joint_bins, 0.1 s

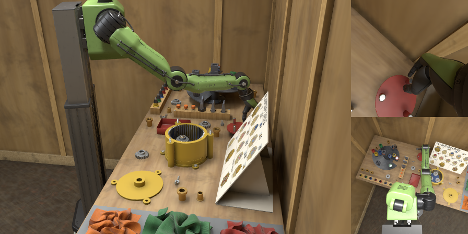R joints 44 4 46 -68 6, 666 -202 60, -25 3 -97, 96 -14 -25, 15, tips 15 26 124, 15 68 126, 7 43 74, -10 40 66. Torso joints 759. Base. Camera 168 -1558 782, 10 89 -44, 99 -12 -2

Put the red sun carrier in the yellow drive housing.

127 128 130 128 133 40 128 128 128 128 128 128 128 128 128 128 128 128 128 128 128 128
